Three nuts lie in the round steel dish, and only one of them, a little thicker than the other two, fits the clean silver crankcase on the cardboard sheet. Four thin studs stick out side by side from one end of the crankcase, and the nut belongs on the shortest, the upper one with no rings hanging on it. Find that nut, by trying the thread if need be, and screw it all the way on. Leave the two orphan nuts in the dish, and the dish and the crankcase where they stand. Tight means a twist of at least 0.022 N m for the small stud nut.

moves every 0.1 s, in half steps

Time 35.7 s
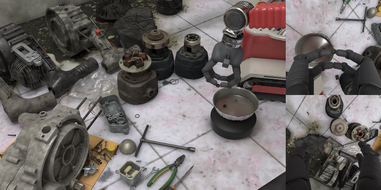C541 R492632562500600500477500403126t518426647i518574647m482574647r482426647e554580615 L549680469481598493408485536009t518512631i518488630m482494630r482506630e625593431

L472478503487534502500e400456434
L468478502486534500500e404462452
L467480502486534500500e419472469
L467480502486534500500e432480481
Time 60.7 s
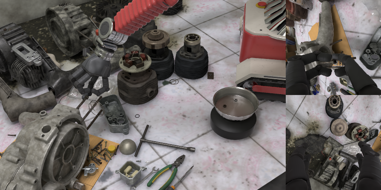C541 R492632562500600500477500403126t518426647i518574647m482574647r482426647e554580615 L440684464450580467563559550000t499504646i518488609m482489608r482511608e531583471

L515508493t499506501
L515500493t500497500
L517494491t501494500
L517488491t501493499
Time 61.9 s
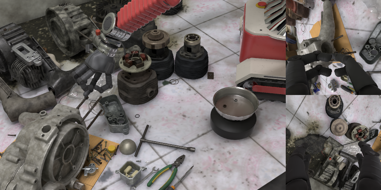C541 R492632562500600500477500403126t518426647i518574647m482574647r482426647e554580615 L442679463450580467563559550000t500498646i518488609m482489608r482511608e531579461

L483504506t500501500
L486508506t500503501
L492514506
L499516501
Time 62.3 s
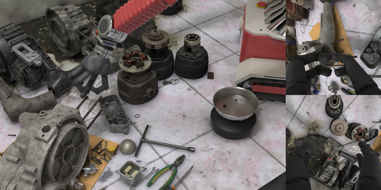C541 R492632562500600500477500403126t518426647i518574647m482574647r482426647e554580615 L439681464450580467563559550000t500499647i518488609m482489608r482511608e530582469

L504516499
L510514496
L515510493
L518502490t499501500
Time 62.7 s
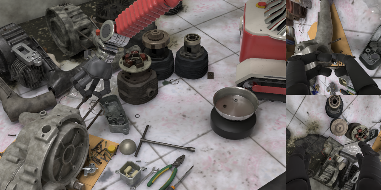C541 R492632562500600500477500403126t518426647i518574647m482574647r482426647e554580615 L440685464451580467563559550000t501500647i518488609m482489608r482511608e531584471

L520494491
L518488490
L513482493
L508478497t500498499
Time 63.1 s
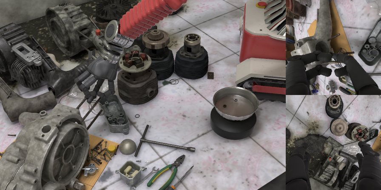C541 R492632562500600500477500403126t518426647i518574647m482574647r482426647e554580615 L444684462450580467563560550000t500502648i518488609m482489608r482511608e533582463

L504476499
Lt501497498
Lt501496498
Lt501496498
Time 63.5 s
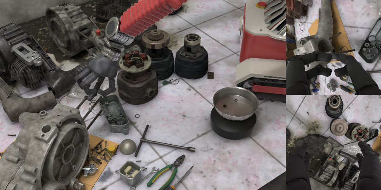C541 R492632562500600500477500403126t518426647i518574647m482574647r482426647e554580615 L445681461451580467563559550000t500501647i518488609m482489608r482511608e533580460

hold
Lt501496499
hold
hold
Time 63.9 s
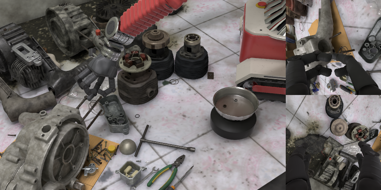C541 R492632562500600500477500403126t518426647i518574647m482574647r482426647e554580615 L445681461451580467563559550000t500500646i518488609m482489608r482511608e533580460

hold
Lt501498500
hold
L496490504t501499500
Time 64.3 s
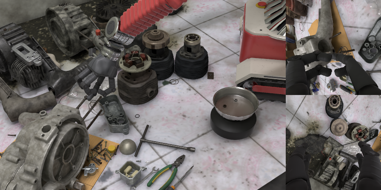C541 R492632562500600500477500403126t518426647i518574647m482574647r482426647e554580615 L445681461451580467563559550000t500499646i518488609m482489608r482511608e533580460

L494484509
L490482510
L485488510
L482494510t501501501
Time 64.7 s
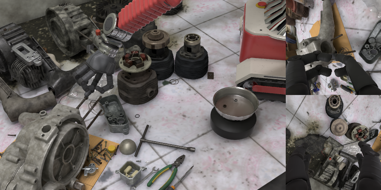C541 R492632562500600500477500403126t518426647i518574647m482574647r482426647e554580615 L443679463450580467563560550000t500498646i518488609m482489608r482511608e532579460

L485500507
L485506507t500502501
L489512506t500502501
L494516503t499503501
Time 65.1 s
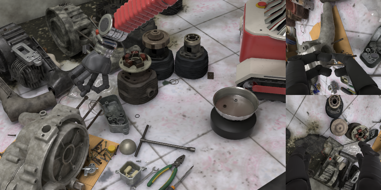C541 R492632562500600500477500403126t518426647i518574647m482574647r482426647e554580615 L440680464450580467563559550000t501498646i518488609m482489608r482511608e530581467

L500516500
L508514497t499503501
L513512493
L517506491
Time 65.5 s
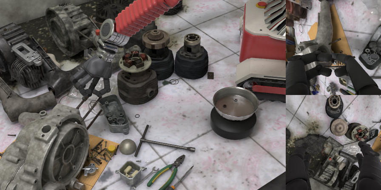C541 R492632562500600500477500403126t518426647i518574647m482574647r482426647e554580615 L441685464450580467563559550000t500501647i518488609m482489608r482511608e531584471

L518498490
L517490491
L515486493t500499499
L510480496t500498499
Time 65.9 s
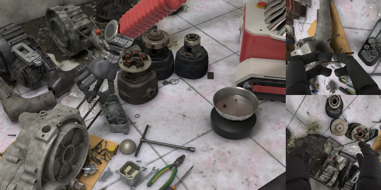C541 R492632562500600500477500403126t518426647i518574647m482574647r482426647e554580615 L444684462450580467563560550000t500503648i518488609m482489608r482511608e533582463

L506478497
L501476501t500497499
L493478504t500496498
L487482507
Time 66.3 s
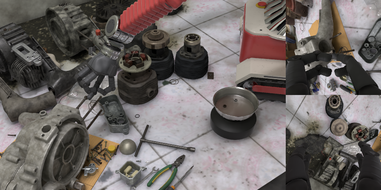C541 R492632562500600500477500403126t518426647i518574647m482574647r482426647e554580615 L445680462450580467563560550000t499501647i518488609m482489608r482511608e532579459

L485488507t501496499
L479492510t501496499
L478496512
L480506514t501497499
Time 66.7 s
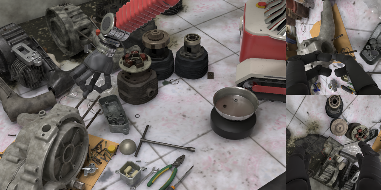C541 R492631562500600500477500403126t518426647i518574647m482574647r482426647e554580615 L441679463451580467563559550000t500498646i518488609m482489608r482511608e531579463

L487514507
L494516503
L501520499t500504502
L510520496
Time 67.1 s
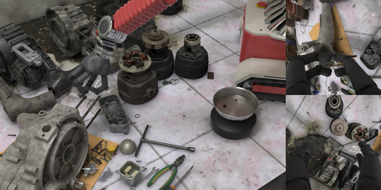C541 R492632562500600500477500403126t518426647i518574647m482574647r482426647e554580615 L439681465450580467563560550000t501493644i518488609m482489608r482511608e530582470

L517518491t499506503
L520510488t499507503
L521500487t499506502
L520490488t499504500
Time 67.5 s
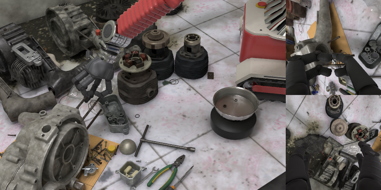C541 R492632562500600500477500403126t518426647i518574647m482574647r482426647e554580615 L442685463450580467563560550000t501502648i518488609m482489608r482511608e532583468

L517486491
L511482494t499500499
L508478497
L501478501t500497499
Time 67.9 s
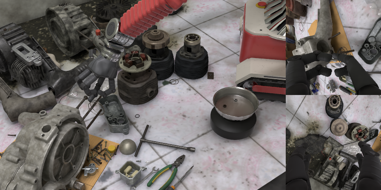C541 R492632562500600500477500403126t518426647i518574647m482574647r482426647e554580615 L445682462450580467563560550000t500503647i518488609m482489608r482511608e533580460

L494478503
L489484506t501496499
L485486507
L480492509
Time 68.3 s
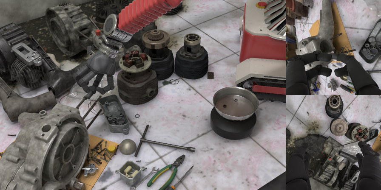C541 R492632562500600500477500403126t518426647i518574647m482574647r482426647e554580615 L444679462451580467563559550000t499503648i518488609m482489608r482511608e532579460

L476496510t501495499
L479504510t501495499
L482512513t501498500
L494520506
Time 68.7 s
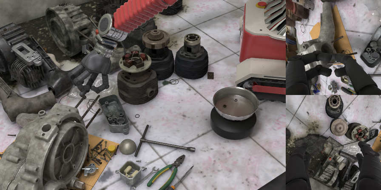C541 R492632562500600500477500403126t518426647i518574647m482574647r482426647e554580615 L440680464451580467563559550000t500495645i518488609m482489608r482511608e530581467

L503520500
L510522496
L517520491t499509504
L522514488t498511505
